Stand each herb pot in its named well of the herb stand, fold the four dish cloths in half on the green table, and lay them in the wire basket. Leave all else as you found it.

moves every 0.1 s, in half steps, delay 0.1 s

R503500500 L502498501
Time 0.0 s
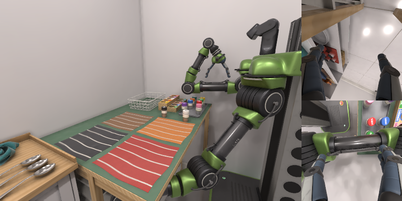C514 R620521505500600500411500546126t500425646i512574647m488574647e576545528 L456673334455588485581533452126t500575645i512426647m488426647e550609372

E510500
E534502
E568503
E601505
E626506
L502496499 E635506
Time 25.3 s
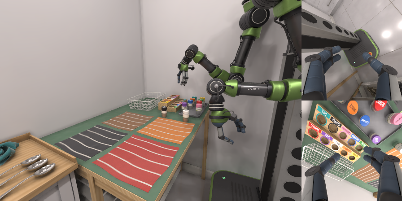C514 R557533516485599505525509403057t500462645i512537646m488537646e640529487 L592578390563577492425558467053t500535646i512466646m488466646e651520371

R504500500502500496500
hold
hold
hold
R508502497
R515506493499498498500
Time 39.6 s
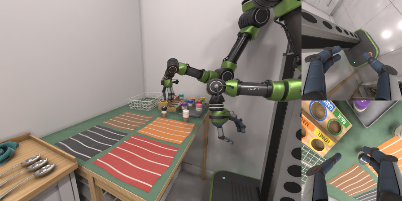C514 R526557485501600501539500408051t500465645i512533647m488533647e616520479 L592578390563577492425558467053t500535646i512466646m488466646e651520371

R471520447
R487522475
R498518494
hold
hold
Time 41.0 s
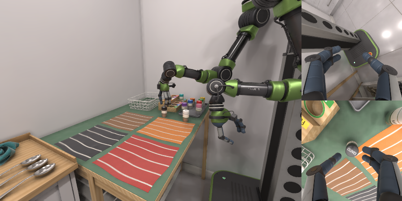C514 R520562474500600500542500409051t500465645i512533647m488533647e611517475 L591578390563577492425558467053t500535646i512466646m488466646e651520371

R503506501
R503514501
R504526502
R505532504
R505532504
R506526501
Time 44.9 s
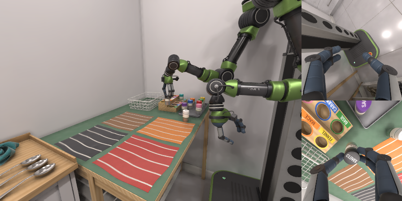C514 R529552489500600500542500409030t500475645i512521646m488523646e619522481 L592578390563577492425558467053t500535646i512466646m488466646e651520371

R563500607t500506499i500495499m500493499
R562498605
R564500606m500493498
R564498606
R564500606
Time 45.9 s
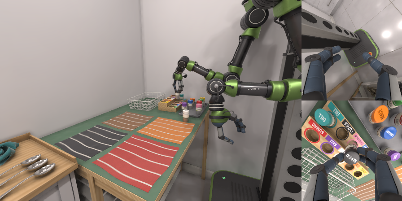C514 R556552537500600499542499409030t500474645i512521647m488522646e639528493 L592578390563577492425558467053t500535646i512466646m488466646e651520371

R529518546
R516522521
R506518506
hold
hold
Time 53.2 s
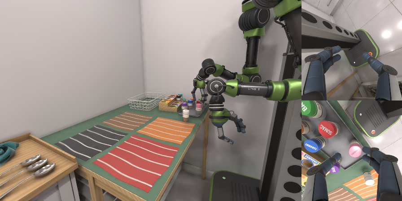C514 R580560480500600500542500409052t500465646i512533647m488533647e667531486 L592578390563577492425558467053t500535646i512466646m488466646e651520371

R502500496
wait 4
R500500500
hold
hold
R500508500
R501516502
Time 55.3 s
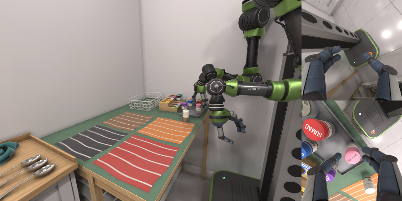C514 R580568479500600500542500409047t500467646i512532647m488532647e669530487 L592578390563577492425558467053t500535646i512466646m488466646e651520371

Rt500506500i500495500m500494500
Rt500507500i500494500m500494500
Rt500507500i500494500m500494500
Rt500507500i500494500m500494500
Rt500501499i500498499m500499499
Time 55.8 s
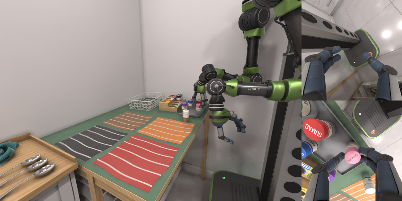C514 R580568479500600500542500409032t500475646i512524647m488525647e669530487 L592578390563577492425558467053t500535646i512466646m488466646e651520371

Rt500506498i500497499m500496499
Rt500510496i500494498m500492498
Rt500514495i500491497m500490497
hold
Rt500511497m500489497
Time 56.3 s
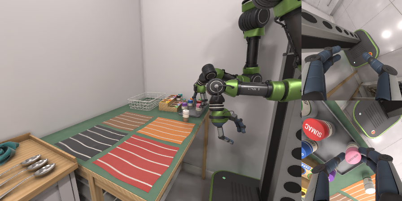C514 R580568479500600500542500409030t500477645i512524647m488525647e669530487 L592578390563577492425558467053t500535646i512466646m488466646e651520371

hold
hold
R502490499
R502478499
R502458499
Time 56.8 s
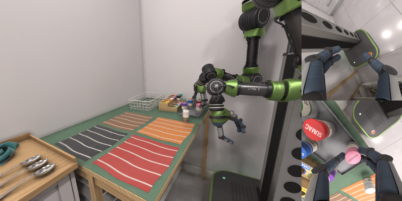C514 R580567479500600500542500409030t500477645i512524646m488525647e669530487 L592578390563577492425558467053t500535646i512466646m488466646e651520371

R500440500
R501424502
R499416503
R493418516
R484428531
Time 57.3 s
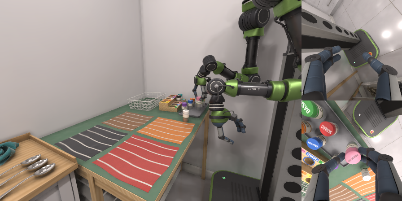C514 R580552480500600500542500409030t500477645i512524646m488525647e663531485 L592578390563577492425558467053t500535646i512466646m488466646e651520371

R469452560
R458474583
R449492599
R447498604
R446500605
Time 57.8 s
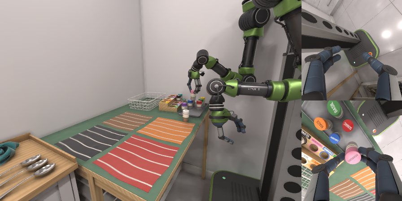C514 R571546496500600499542499409030t500477645i512524646m488525647e654531484 L592578390563577492425558467053t500535646i512466646m488466646e651520371

R446500605
R446500605
R447498604
R446498602
R449500599
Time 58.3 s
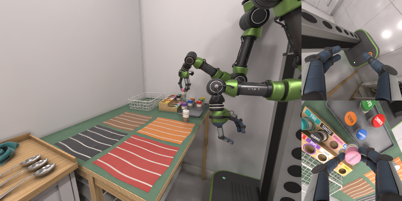C514 R561546516501600499542499409030t500477645i512524646m488525647e645530487 L592578390563577492425558467053t500535646i512466646m488466646e651520371

R457508586
R467520568
R481536541
R491546520
R499544506
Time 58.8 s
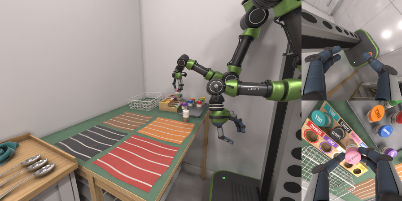C514 R553550531500600499542499409030t500477645i512524646m488525647e636528492 L591578390563577492425558467053t500535646i512466646m488466646e651520371

R501534502
R502520499
hold
R502502499
hold
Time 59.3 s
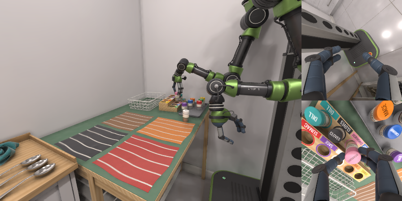C514 R552556532500600500542500409030t500477645i512524646m488525647e638528491 L592578390563577492425558467053t500535646i512466646m488466646e651520371

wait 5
R502498499500502500500
R502498499500506500500
R503500501500512500500
R501502502500520500500
R501502502500526500500
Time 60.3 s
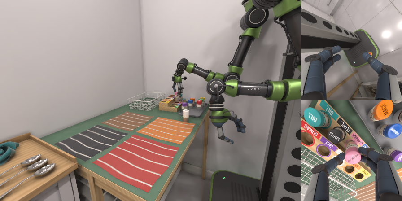C514 R552556532500600500539500408030t500477645i512524646m488525647e637528491 L592578390563577492425558467053t500535646i512466646m488466646e651520371

R499502503500532500500
R499504503500530500500
R499504503500528500500
R501502502501520502500
R501500502500514500500
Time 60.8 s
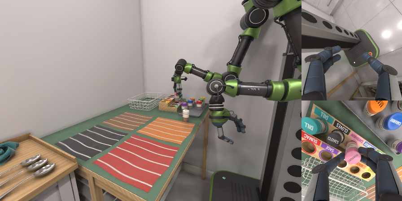C514 R552557533500600500520500402030t500477645i512524646m488525647e634527492 L592578390563577492425558467053t500535646i512466646m488466646e651520371

hold
hold
hold
R502504499
R502512499
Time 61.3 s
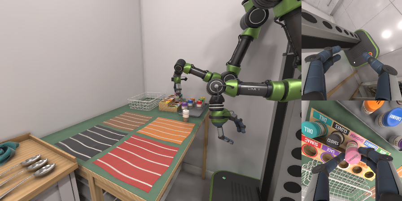C514 R552557533500600500514499401030t500477645i512524646m488525647e633527492 L592578390563577492425558467053t500535646i512466646m488466646e651520371

R502520499
R502522499
R502524499
R502524499501500502500
R503522501
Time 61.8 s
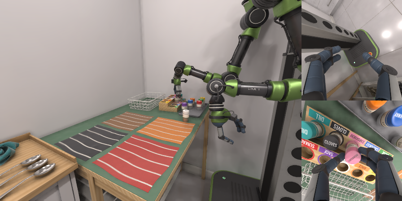C514 R552562533500600499514499401030t500477645i512524646m488525647e634527492 L592578390563577492425558467053t500535646i512466646m488466646e651520371

R503520501
hold
R502506499
hold
hold
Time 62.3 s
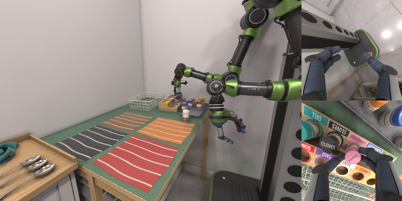C514 R552565533500600500514500401030t500477645i512524646m488525647e635528491 L592578390563577492425558467053t500535646i512466646m488466646e651520371

hold
Rt500508498i500494499m500491498
Rt500503499i500498499m500497499
Rt500499500i500501500m500501500
Rt500498500i500502500m500502500
Rt500497500i500503500m500503500
Rt500496500i500504500m500504500
Rt500494500i500505500m500505500
Rm500503500
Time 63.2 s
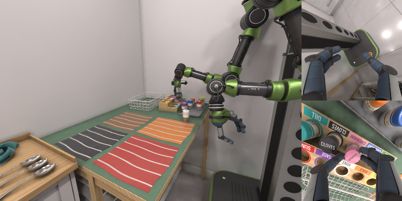C514 R552565533500600500514500401039t500473646i512528646m488529647e636528491 L592578390563577492425558467053t500535646i512466646m488466646e651520371

Ri500502500
hold
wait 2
R502492499t500497500i500503500m500502500
R502482499
R502464499
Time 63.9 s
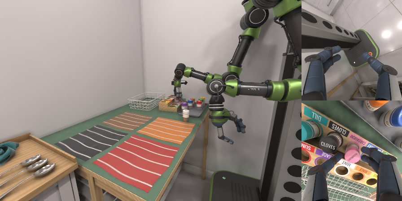C514 R552565533500600500514500401047t500467646i512531647m488531647e636528491 L592578390563577492425558467053t500535646i512466646m488466646e651520371

R505450497
R519452481
R536462463
R556484439
R567500427
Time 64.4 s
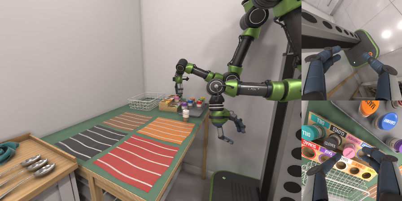C514 R555556529499600500514500401050t500466646i512533646m488532647e636528491 L591578390563577492425558467053t500535646i512466646m488466646e651520371

R575512420
R574514423
R565514431
R554512443
R540508458
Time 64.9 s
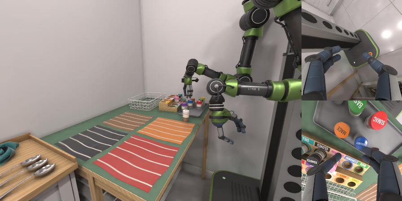C514 R570559514499600500514500401050t500466646i512533646m488532647e652531485 L592578390563577492425558467053t500535646i512466646m488466646e651520371

R527504471
hold
R506500494
hold
hold
R502500499
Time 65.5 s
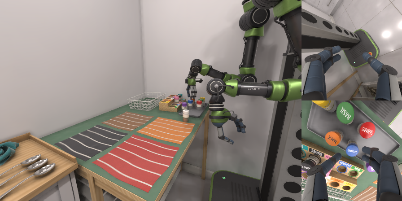C514 R574560509500600500514500401050t500466646i512533646m488532647e658531484 L592578390563577492425558467053t500535646i512466646m488466646e651520371

hold
R502502499
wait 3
R502506499
R502516499
R502528499
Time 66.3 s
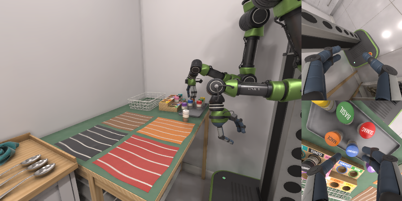C514 R574560509500600500514500401050t500466646i512533646m488532647e658531484 L592578390563577492425558467053t500535646i512466646m488466646e651520371

R503536501
R503536501
R503530501
R502518499
R502508499
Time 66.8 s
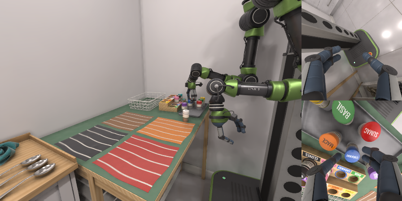C514 R574567509500600500514500401050t500466646i512533646m488532647e661531484 L592578390563577492425558467053t500535646i512466646m488466646e651520371

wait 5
R501498502
hold
hold
hold
Rt500504500i500496500m500495500
Rt500505500i500495500m500494500
Rt500505500
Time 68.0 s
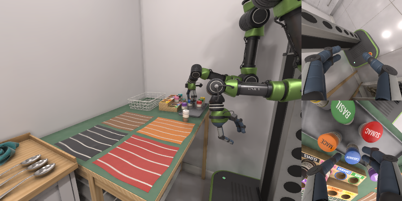C514 R574568509500600500514500401049t500466646i512532647m488532647e661531484 L592578390563577492425558467053t500535646i512466646m488466646e651520371

Rt500506500i500495500m500494500
Rt500505500i500495500m500494500
Rt500506500i500495500m500494500
Rt500501500i500495500m500499500
Ri500495500m500499499
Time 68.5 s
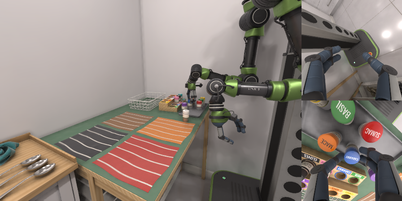C514 R574568509500600500514500401034t500474646i512525646m488524647e661531484 L592578390563577492425558467053t500535646i512466646m488466646e651520371

Ri500495500
Rt500502499i500499500m500498499
Rt500506498i500498499m500495499
Rt500511497i500495498m500492498
Rt500513496i500492497m500490497
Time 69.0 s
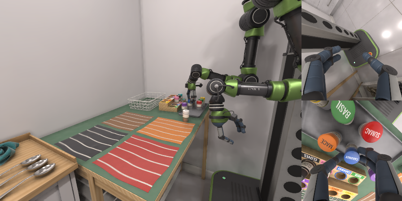C514 R574568509500600500514500401032t500474646i512522647m488524647e661531484 L592578390563577492425558467053t500535646i512466646m488466646e651520371

hold
Rt500511497
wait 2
R502490499
R502476499
R500454500
